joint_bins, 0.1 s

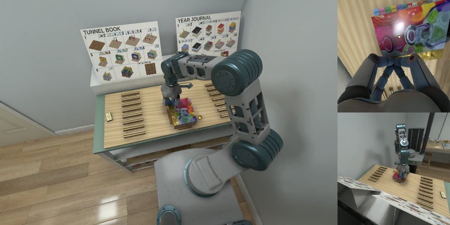R joints 77 -107 35 91 1 54 -98, 473 56 89, 1 0 -100, -62 79 -1, 7, tips 0 -13 155, 13 0 155, 0 13 155, -13 0 155. Torso joints 580. Base. Head -10 58. Camera 7 151 738, 52 -9 -85, -17 -99 0

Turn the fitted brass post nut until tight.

128 128 128 129 128 127 151 0 128 128 128 127 128 128 128 127 128 129 128 127 128 128 128 128 128 128
